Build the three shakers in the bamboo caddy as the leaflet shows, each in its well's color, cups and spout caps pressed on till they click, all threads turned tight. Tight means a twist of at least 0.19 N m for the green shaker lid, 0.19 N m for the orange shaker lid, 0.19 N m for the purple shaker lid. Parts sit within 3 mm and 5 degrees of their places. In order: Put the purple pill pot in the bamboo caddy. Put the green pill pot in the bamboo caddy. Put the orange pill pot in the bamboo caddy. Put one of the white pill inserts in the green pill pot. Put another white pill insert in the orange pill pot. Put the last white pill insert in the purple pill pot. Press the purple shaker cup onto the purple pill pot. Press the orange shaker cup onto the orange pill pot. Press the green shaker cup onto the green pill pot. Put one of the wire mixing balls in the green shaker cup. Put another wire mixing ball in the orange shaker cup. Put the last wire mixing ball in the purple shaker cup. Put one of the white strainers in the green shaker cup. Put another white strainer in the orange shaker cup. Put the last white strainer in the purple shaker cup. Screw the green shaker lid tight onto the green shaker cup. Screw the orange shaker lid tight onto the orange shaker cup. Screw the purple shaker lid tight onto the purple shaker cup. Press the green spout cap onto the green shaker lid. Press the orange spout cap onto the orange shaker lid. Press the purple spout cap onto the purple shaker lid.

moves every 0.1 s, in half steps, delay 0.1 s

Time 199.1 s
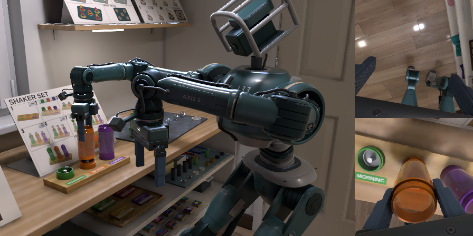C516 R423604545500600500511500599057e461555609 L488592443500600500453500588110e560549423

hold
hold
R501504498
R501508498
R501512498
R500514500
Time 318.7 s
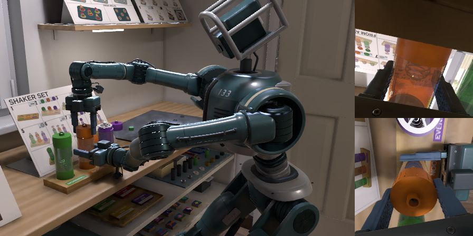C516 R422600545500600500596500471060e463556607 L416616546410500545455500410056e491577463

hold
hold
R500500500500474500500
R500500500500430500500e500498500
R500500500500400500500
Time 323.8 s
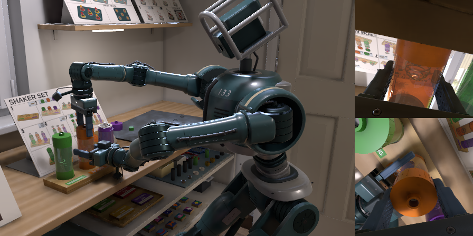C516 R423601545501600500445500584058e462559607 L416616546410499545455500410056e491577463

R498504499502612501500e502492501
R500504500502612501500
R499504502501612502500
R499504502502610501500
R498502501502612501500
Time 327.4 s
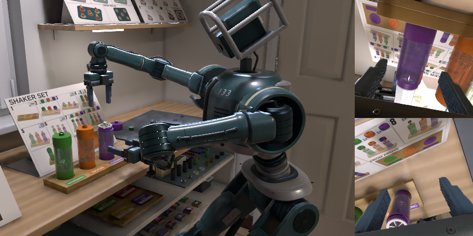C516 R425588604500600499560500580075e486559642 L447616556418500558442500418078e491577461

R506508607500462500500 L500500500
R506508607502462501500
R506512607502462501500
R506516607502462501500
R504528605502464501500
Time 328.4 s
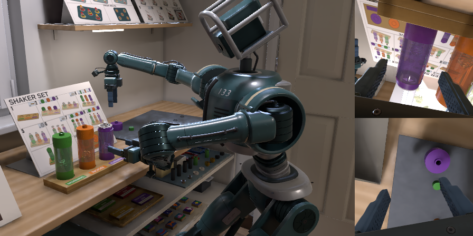C516 R428606657500600499500501600075e501565652 L447616556418500558442500418078e491577461

R504578555500480500500
R504560538500486500500
R500536521
R500514508502498501500
R499502502
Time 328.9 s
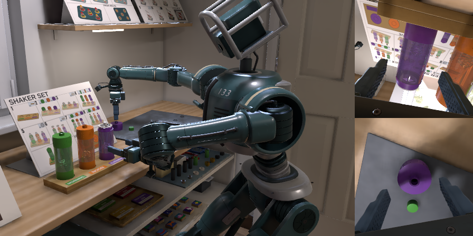C516 R428622668501600499487501599075e501567652 L447616556418500558442500418078e491577461

hold
hold
R498514499
R498530499
R498546499
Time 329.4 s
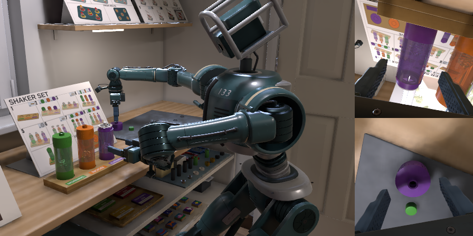C516 R428625668501600500487500599075e501568652 L447616556418500558442500418078e491577461

R499550498
R500544500
R502532501499500502460
R500516500499500502460
R500506500500500500460
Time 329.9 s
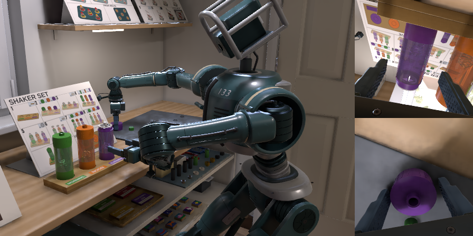C516 R428634668500600500487500599064e500569652 L447616556418500558442500418078e491577461

R498502499500500500460
R500500500500500500490
R500500500500500500490
R500500500500500500490
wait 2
R501480498500498500500 L490500508
R500458494500494500500 L477500516
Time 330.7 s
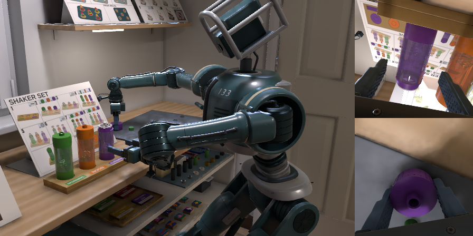C516 R428633667500600500487500599058e500569652 L447616557418500558442500418078e491577461

R500436477500482500500 L462500527
R503426457501470498500 L454500533
R504426449501464498500 L450500538502500501500
R504432447500462500500 L450500538
R502436447500462500500 L459500530e504526524
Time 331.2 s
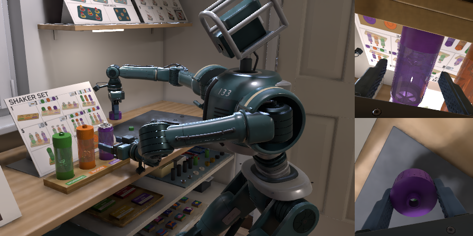C516 R428615657500600500462500592058e503566653 L434616565418499558442500418078e491579470

R504438447501462498500 L469500521500500500460e505524514
R502440447501462498500 L482500512500500500460
R502444447500462500500 L494500507500500500460
R504448447498462499500 L499500502500500500460
R504450447498462499500 L500500500500500500460
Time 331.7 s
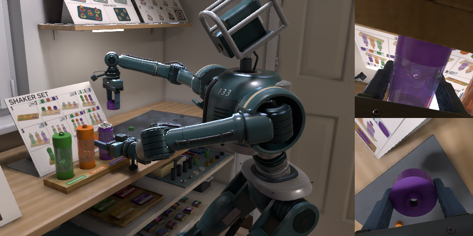C516 R430600643500600500432500573058e501565652 L430616569418499558442500418057e491582472

R502458447501462498500 L500500500500500500490
R502466447501462498500 L500500500500500500490
R504472447500462500500 L500500500500500500490
R504478449500462500500
R504484449498462499500
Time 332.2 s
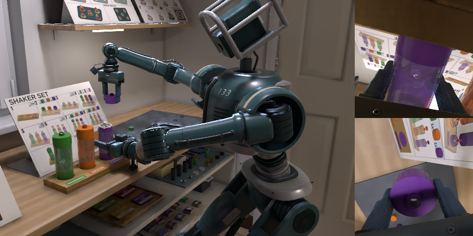C516 R431591630500600501411499545058e497563650 L430616569418499558442500418057e491582472

R504488447498462499500
R504490447500462500500e486490490
R504492447500462500500
R502494447500462500500
R504498447499462498500
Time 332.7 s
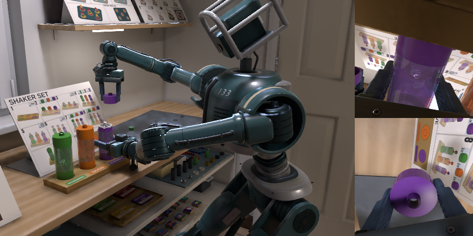C516 R432588616500600501401500511058e493562647 L430616569418499558442500418057e491582472

R504498449499462498500
R504496447500462500500
R504496447500462500500
R504498447500462500500
R504498449498462499500
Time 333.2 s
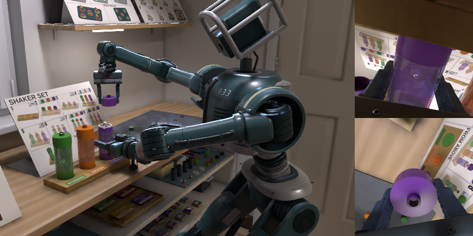C516 R433587602500600501403501476058e487561643 L430616569418499558442500418057e491582472

R504496449498462499500
R504496447500462500500
R504496447500462500500e479488480
R504498447500462500500e479492480
R504498447498462499500e477492477
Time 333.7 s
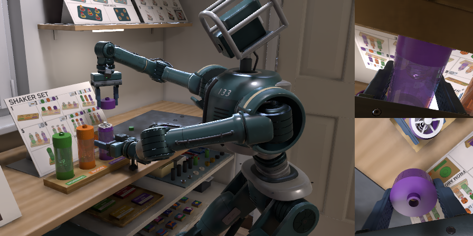C516 R434586588500600501417501444058e481560638 L430616569418499558442500418057e491582472

R504500447498462499500e478486475
R504498449500462500500e480484476
R504500449500462500500e480488476
R504504449500462500500
R504508447500462500500
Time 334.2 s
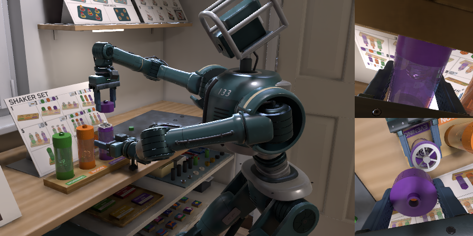C516 R435587574501600500442501419058e476557631 L430616569418499558442500418057e491582472

R503514451500466500500
R503526466498476499500
R502534484498488501500
R501524496
R500508500500500500500
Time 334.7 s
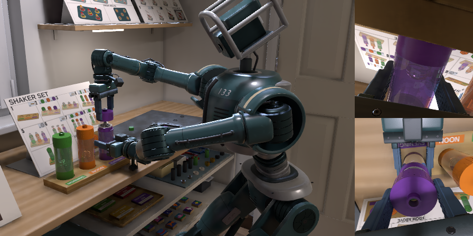C516 R436593566500600500458500409058e473559628 L430616569418499558442500418057e491582472

hold
hold
R498506501
R498514501
R499520502
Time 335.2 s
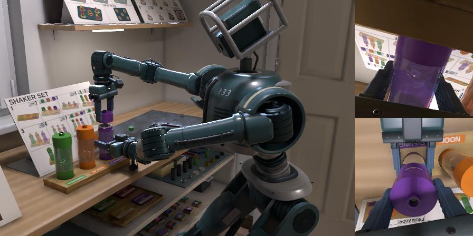C516 R436594567500600500458500409058e473560628 L430616569418499558442500418057e491582472

R500520500
R500516500
R500512500
R500506500
R501504498
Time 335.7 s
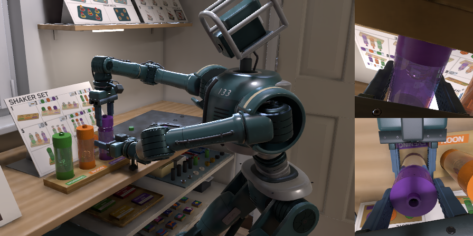C516 R436598567500600500458500409058e473561628 L430616569418499558442500418057e491582472

R501508498
R500510500
R500508500
hold
hold
R500504500
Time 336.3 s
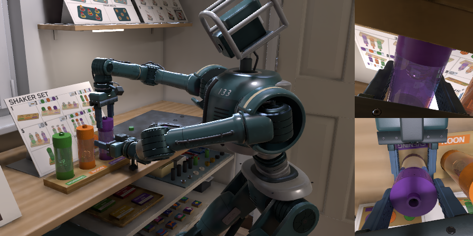C516 R436599567500600500458500409058e473562629 L430616569418499558442500418057e491582472

R499508502500508500500
R499508502500546500500
R499508502500586500500e503496503
R499508502502608501500e500496500
R500508500502614501500e500498500
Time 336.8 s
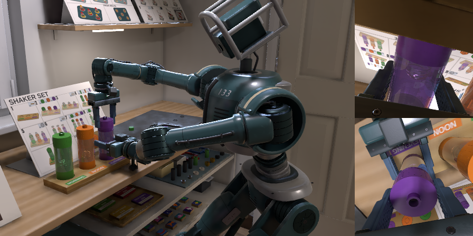C516 R436599567500600500418500442058e473561629 L430616569418499558442500418057e491582472

R499508502500614500500e503494503
R499508502500614500500
R499506502500614500500
R500506500500614500500
R500506500500614500500
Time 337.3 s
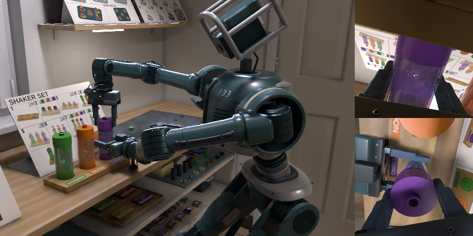C516 R436600567500600500409500540058e474561629 L430616569418499558442500418057e491582472

R500506500500614500500
R500506500500614500500e500496500
R500506500500614500500
R500506500500614500500
R500506500500614500500e502492501
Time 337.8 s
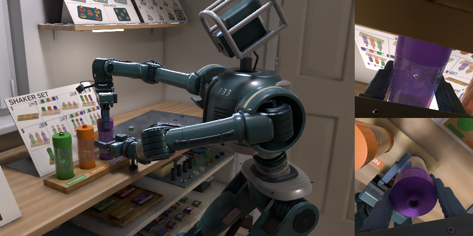C516 R436600566500600500477500597058e474560629 L430616569418499558442500418057e491582472

R500504500500614500500
R500504500500614500500
R500504500500614500500
R500504500500614500500
R500504500500614500500
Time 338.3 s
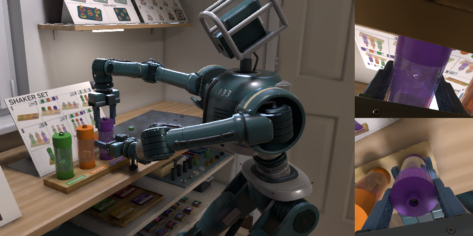C516 R436600566500600500579500562058e474559629 L430616569418499558442500418057e491582472

R498504499500614500500e500494500
R498504499500614500500
R499504502500606500500
R499502502500568500500
hold
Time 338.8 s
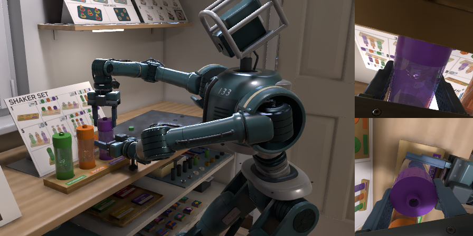C516 R436600566500600500597500477058e474558629 L430616569418499558442500418057e491582472

L501500498500500500500
hold
R500502500502500501514
hold
R500500500500500500500 L500500500
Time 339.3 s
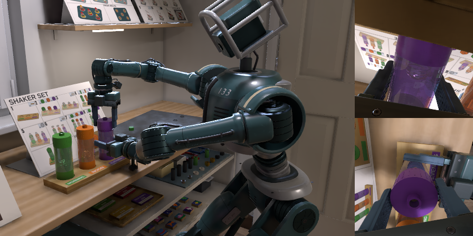C516 R436600566500600501597500475068e474558629 L430616568418499558442500418057e491582472

hold
R500498500500494500500
R500500500500458500500
R500500500500416500500e502494501
R500500500500396500500
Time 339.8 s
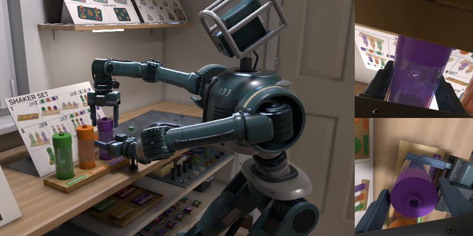C516 R436600566500600500600500505072e474558629 L430616569418499558442500418057e491582472

R500498500500394500500
R500500500500394500500
R502500501500392500500
R502502501501394498500
R500500500501392498500e500498500
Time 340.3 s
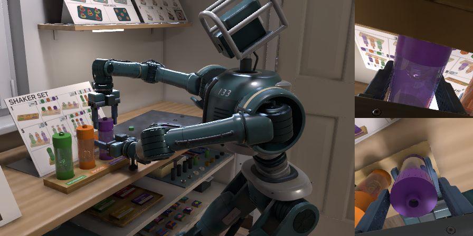C516 R436600566500600500551500586072e474560629 L430616569418499558442500418057e491582472

R500500500500394500500
R500500500500394500500
R500500500500394500500
R500500500500394500500
R499500502500392500500e500500500
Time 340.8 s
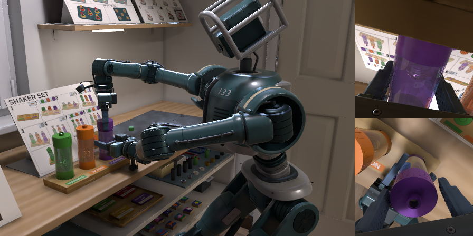C516 R436600566500600500467500594072e474560629 L430616568418499558442500418057e491582472

R499500502500392500500
R500500500500394500500
R500500500500394500500
R500500500500392500500e499500498
R500500500500392500500
